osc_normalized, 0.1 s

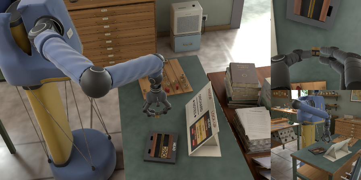R 627 -377 76, 0 1 -100, -100 -1 0, 19, tips 0 -22 159, 15 19 160, -15 19 160. Camera 592 -1601 1289, -5 77 -64, 100 0 -7

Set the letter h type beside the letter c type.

[0.033, -0.158, 0.002, 0.001, 0.000, -0.034, 0.95, 0.000, 0.000, 0.000, 0.000, 0.000, 0.000, 0.000, 0.000, 0.000]
